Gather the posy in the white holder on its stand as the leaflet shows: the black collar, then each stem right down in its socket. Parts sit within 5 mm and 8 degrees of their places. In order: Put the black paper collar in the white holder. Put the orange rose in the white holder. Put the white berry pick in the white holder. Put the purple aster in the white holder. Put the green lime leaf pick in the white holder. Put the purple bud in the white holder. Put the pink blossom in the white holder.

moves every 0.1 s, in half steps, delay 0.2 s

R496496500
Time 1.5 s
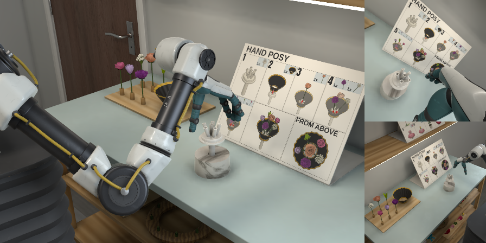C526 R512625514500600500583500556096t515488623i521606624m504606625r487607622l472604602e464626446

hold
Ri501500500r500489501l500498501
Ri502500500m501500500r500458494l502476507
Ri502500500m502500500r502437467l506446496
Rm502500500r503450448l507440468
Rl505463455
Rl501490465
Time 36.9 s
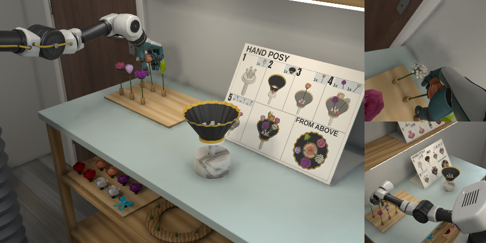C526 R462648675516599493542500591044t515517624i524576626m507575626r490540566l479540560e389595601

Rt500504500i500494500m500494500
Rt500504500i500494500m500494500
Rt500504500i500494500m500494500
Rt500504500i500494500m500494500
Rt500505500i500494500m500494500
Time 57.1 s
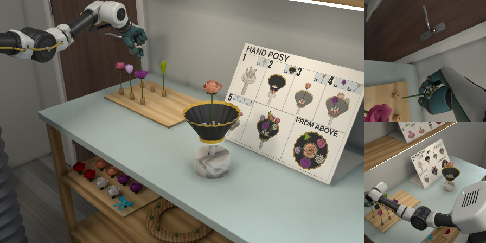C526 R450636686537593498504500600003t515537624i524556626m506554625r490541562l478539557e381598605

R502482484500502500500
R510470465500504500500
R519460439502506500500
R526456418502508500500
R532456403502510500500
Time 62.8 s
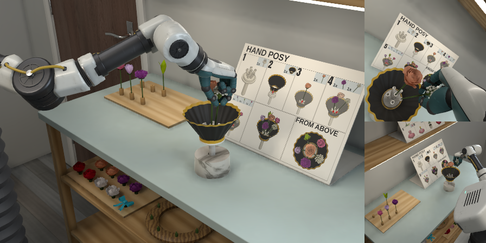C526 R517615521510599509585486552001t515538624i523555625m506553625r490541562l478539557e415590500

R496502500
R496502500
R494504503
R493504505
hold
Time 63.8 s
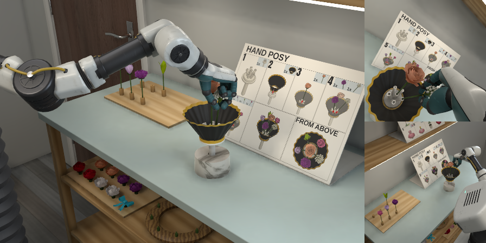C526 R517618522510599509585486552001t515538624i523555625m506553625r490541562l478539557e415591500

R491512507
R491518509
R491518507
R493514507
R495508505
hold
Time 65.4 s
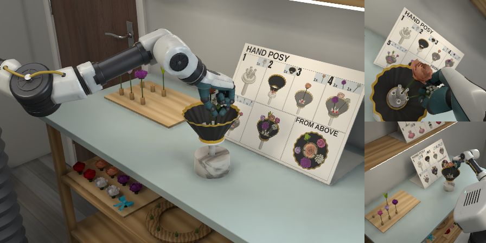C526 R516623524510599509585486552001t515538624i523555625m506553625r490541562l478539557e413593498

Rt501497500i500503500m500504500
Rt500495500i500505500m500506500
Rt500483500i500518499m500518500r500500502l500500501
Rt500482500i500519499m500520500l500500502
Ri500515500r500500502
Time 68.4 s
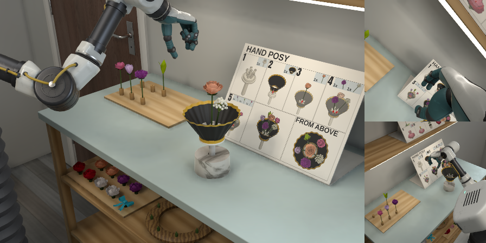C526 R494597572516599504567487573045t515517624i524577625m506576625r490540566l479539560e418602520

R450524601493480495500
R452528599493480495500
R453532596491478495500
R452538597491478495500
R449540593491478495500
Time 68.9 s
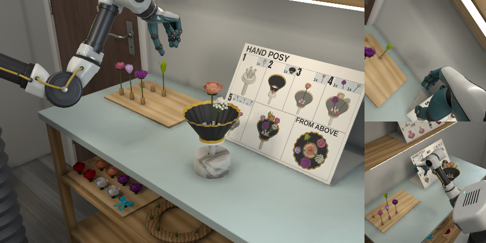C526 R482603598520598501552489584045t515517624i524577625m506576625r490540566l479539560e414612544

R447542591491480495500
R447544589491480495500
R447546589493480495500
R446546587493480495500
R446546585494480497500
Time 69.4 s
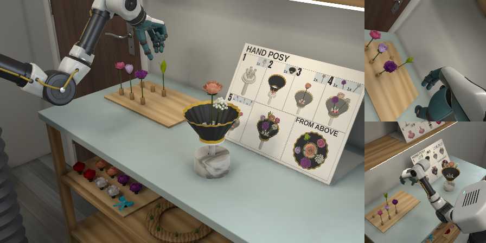C526 R470615621524597497535494593045t515517624i524577625m506576625r490540566l479539560e402619567

R444546584492480497500
R447546575494484497500
R459538557496488497500
R474528533498492496500
R486514514
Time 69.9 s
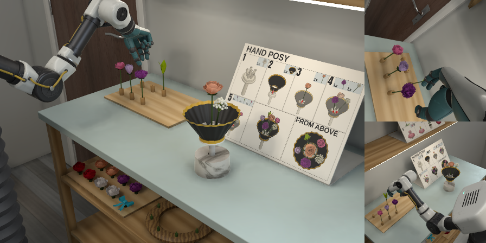C526 R457627642527596496520499598045t515517624i524577625m506576625r490540566l479539560e387622583

R492504503500498500500
hold
R498496500
Rt500496500i500503500m500504500
R498508500
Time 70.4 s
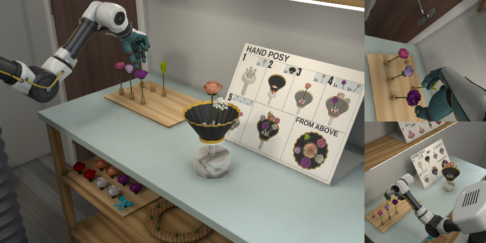C526 R455630645529596496517500599045t515517624i524577625m506576625r490540566l479539560e384623585

R498520498t500497500
R498536498
R498542498
R496546500
R496544500
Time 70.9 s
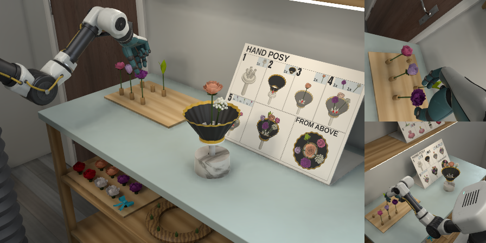C526 R455636645528596496517500599051t515514624i524580625m506580625r490540566l479539560e383625584

R496538500
R496528500
R498514500
R496504500
R496502500498500500500
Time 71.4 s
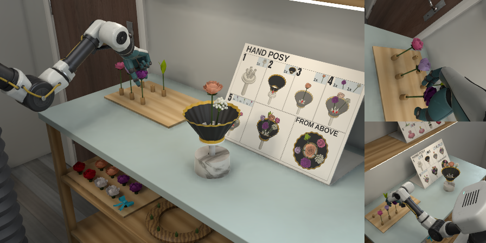C526 R455646645529596496517499599052t515513624i524580625m506580625r490540566l479539560e380629581

hold
hold
hold
Rt500506500i500495500m500495500
hold
Ri500495500
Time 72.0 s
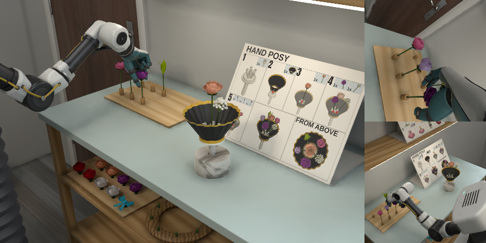C526 R455647645529596495517500599052t515513624i524580625m506580625r490540566l479539560e380629581

Rt500504500i500495500m500496500
Rt500504500i500495500m500496500
Ri500495500m500496500
Rt500504500i500495500m500496500
Rt500504500i500495500m500496500
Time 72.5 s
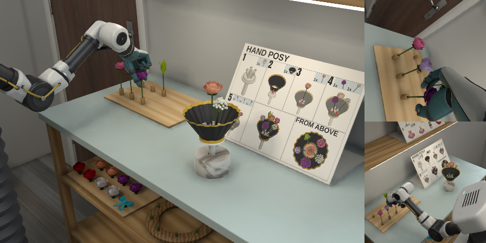C526 R455647645529596495517500599036t515521624i524572625m506573625r490540566l479539560e380629581

Rt500504500i500495500m500496500
Rt500504500i500495500m500496500
Rt500504500i500495500m500496500
Rt500504500i500494500m500496500
Rt500505500i500494500m500496500
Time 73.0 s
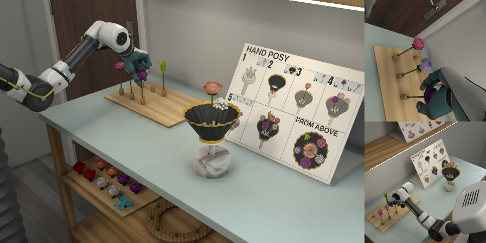C526 R455647645529596495517500599024t515526624i524564626m506567625r490540566l479539560e380629581

Rt500504500i500494500m500496500
Rt500505500i500494500m500496500
Rt500505500i500494500m500496500
Rt499505500m500496500
Rt499500500i500497499m500496500
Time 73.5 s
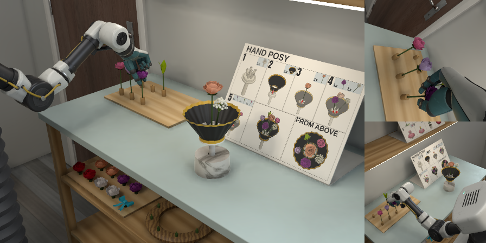C526 R455647645529596495517500599010t516533625i524555626m506561625r490540566l479539560e380629581

Rm500496500
Rm500495500
Rt501506498i499498499m500499499r500500499l500500499
Rr500501498l500500498
Rt500505499i500499500
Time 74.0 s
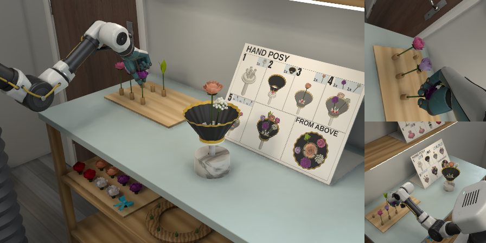C526 R455647645529596495517500599005t515533625i524551625m506556626r490540566l479539560e380629581

Rr500500498l500500498
R496492499
R496482499i499498499
R498468500
R498456500
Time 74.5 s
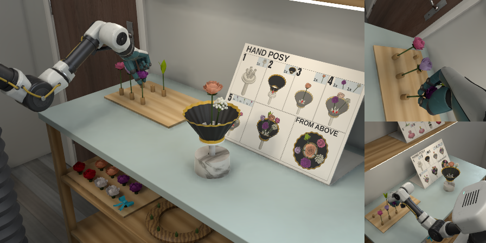C526 R455647645529596495517500599003t515536624i524552626m506557625r490541563l478539557e380629581

R498450500
R496454500
R496466500t499502500i500498500m500498499
R498480500
hold
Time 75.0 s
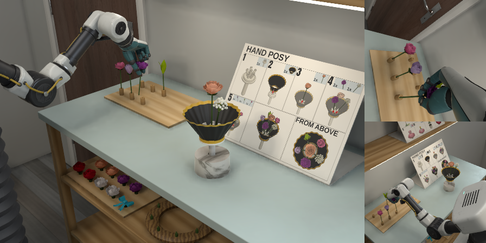C526 R455637645529596495517500599000t515538624i523550625m506557625r490540563l478539557e382626583

Rm500498499
Rm500497499
hold
Rt501502499m500498499
R498498500
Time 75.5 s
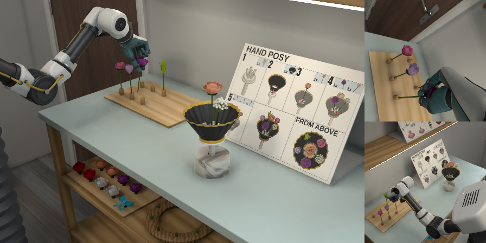C526 R455635645529596495517500599000t514537624i524549625m506556625r490540563l478539557e382625584

hold
hold
hold
R500486486500504500500
R506474467502510500500
R515462440504520498500
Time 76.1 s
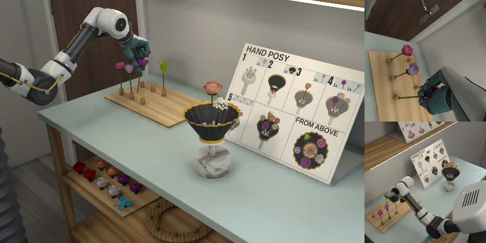C526 R455635645529596495517500599000t515538624i524549625m506556625r490540563l478539557e383625584

R518454417504528498500
R520446405506534497500
R520446401506536497500
R522448403506538497500
R520450405504538498500
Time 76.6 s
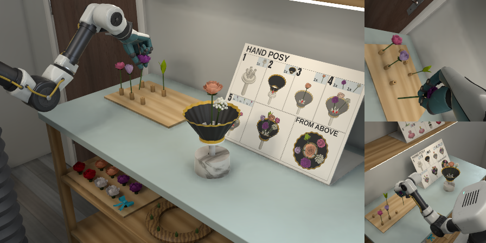C526 R459627629529596493534497594000t515538624i524549625m506556625r490540563l478539557e386628576

R521450409504538498500
R519450413506540497500
R520454415506540497500
R520456415506538497500i499499500m500499500
R520456417504538498500
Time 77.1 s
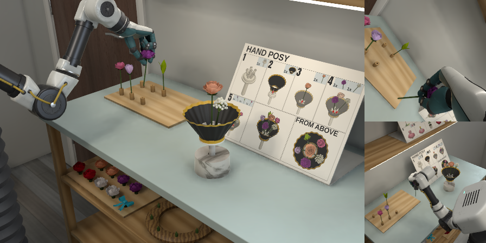C526 R465614605528595488564491577000t515538624i524549625m506556625r490540563l478539557e395629562

R520456417506540497500m500498499
R520458419506540497500
R520462419505538495500
R522462421505538495500t501503500m499500500
R524464418506540497500
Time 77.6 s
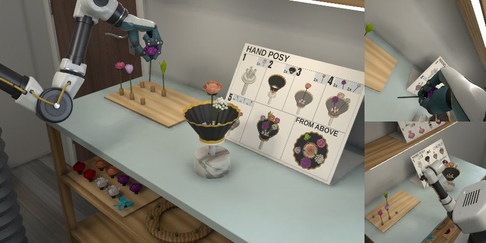C526 R471604583525596485586486550000t515537624i523549625m507555625r490540563l478539557e404625548

R524466418506538497500
R526470416505538495500
R528474414505538495500
R531478411505540495500t500502499m500498499
R534486413506538497500
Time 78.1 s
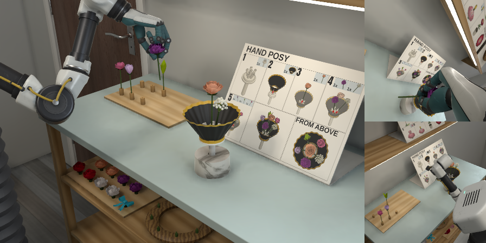C526 R478597562522596482597481518000t515538624i523549625m506556625r490540563l478539557e411617531

R538492413506538497500
R543504410505538495500
R547518412505540495500
R550538419505538495500
R552554431505536495500
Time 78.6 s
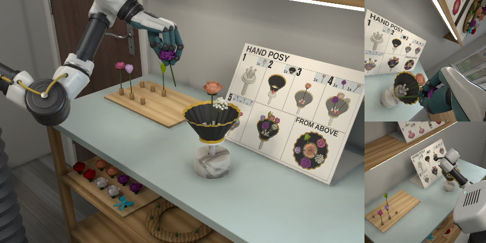C526 R487594541519596480597479486000t515538624i523549625m506556625r490540563l478539557e413607511

R545566454505530495500
R534564478504524498500
R520550498502514498500
R509528505
R499510506
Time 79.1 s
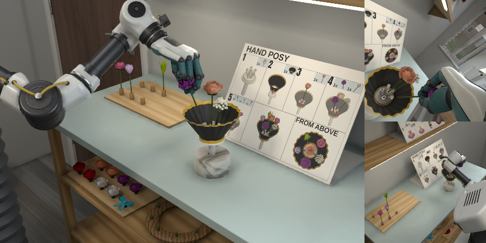C526 R500607524516597480587477456000t515538624i523549625m506556625r490540563l478539557e411608509

hold
hold
R498496500
hold
R499498504496502502500
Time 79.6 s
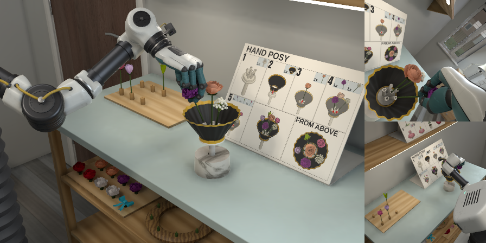C526 R502613524515597480585477453000t515538624i523549625m506556625r490540563l478539557e411610511

R499500510494502503500
R499502512494500503500
R501502506494500501500
R500502500
R500502498
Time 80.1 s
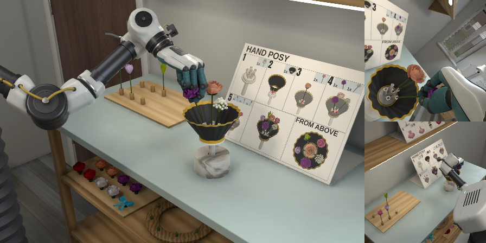C526 R502614526513596477585477453000t515538624i523549625m506556625r490540563l478539557e411612516

R500504496
R500504496
R498502498
R498502500
R498502502
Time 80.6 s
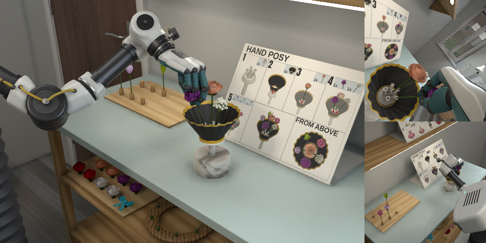C526 R503616525513596476585476453000t515538624i523549625m506556625r490540563l478539557e411613516

R498502502
R498500502
hold
hold
hold
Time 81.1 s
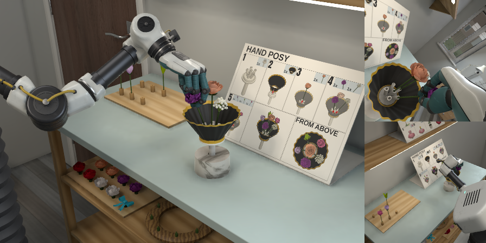C526 R503617525513596476585476453000t515538624i523549625m506556625r490540563l478539557e411613517

R496492500498500500500
R494488503494502501500
R494490503490504499500
R497494504488504498500
hold
R496496502496502500500
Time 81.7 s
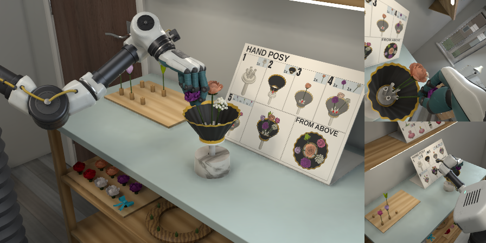C526 R503616525513595472585475453000t515538624i523549625m506556625r490540563l478539557e411614519

R496494499498500500500
hold
hold
R497498504
R497498506502500500500
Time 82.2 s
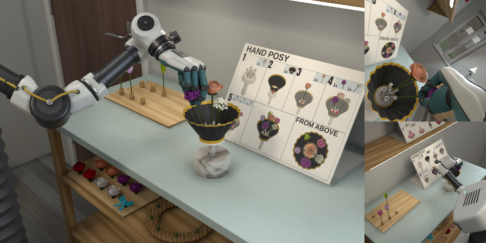C526 R503616525513594468584472453000t515538624i523549625m506556625r490540563l478539557e411615522

R497500504
R498502498
R500504496
R499504494
R500502496
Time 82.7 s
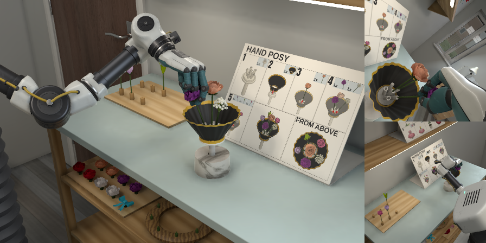C526 R503617526513594469584473453000t515538624i523549625m506556625r490540563l478539557e411615522

R500502498
R498502502
R499502504
hold
Rt500501500
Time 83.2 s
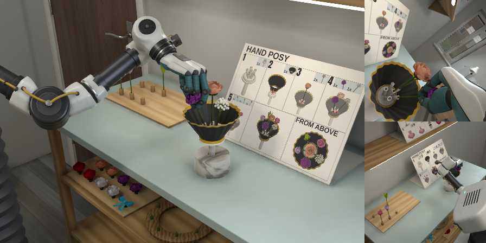C526 R504618525513594469584473453000t515538624i523548625m506556625r490540563l478539557e411615521

R496496500
hold
R496498500
R499504504
R501510508
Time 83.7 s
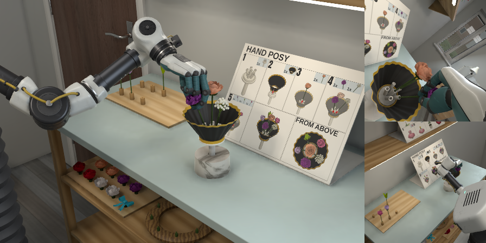C526 R504619525513594469584473453000t514538624i523548625m506556625r490540563l478539557e411615522

R503516508
R503518506
R500516504
R500510504
Rt501502500
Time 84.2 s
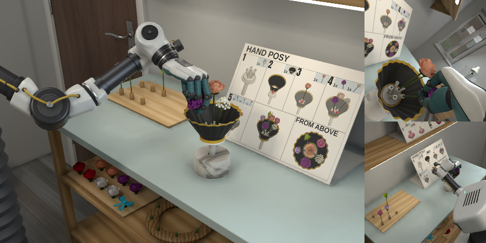C526 R505623527514594469584472453000t514538624i523548625m506556625r490540563l478539557e410617523

R500506502500500500500
hold
Rt501503499i500499500
hold
hold
